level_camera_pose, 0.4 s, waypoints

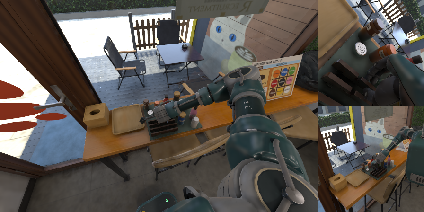R 13 635 427, 20 98 4, -26 1 97, 13, tips 15 33 123, 24 61 125, 7 62 124, -9 40 66, -21 39 59. Base. Head -25 50. Camera 1614, 0 77 64, 100 0 0
R503659357520598504474501597013t500500500i500500500m500500500r500500500l500500500 B500500500 E500500

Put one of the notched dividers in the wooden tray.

R503659357520598504474501597019t499496501i500502500m500501501r499500500l500500501
